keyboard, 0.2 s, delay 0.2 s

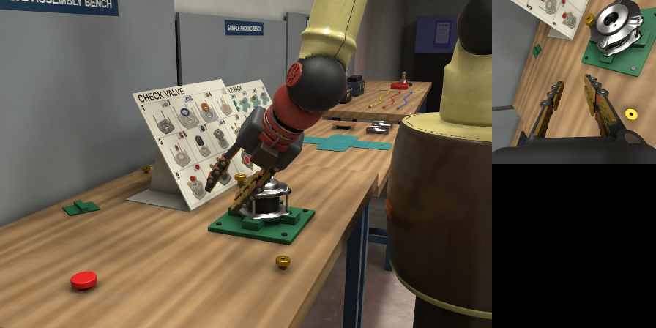R -34 264 807, -48 72 49, 85 52 7, 46. Base. Camera 390, 0 26 97, 100 0 0

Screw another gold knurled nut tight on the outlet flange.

> d23 f11 s12 k3 q11 l11
